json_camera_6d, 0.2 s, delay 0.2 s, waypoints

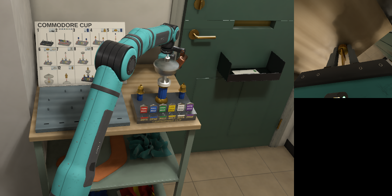R 89 -136 1614, -8 82 56, 40 -49 77, 27. Camera 1590, 8 -82 -57
{"arm": {"position": [0.089, -0.136, 1.614], "rotation": [-0.911, -0.293, 0.290, 0.403, -0.489, 0.773], "gripper": 0.027}}

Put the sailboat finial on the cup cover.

{"arm": {"position": [0.093, -0.193, 1.530], "rotation": [-0.983, -0.162, 0.088, 0.163, -0.547, 0.821], "gripper": 0.000}}
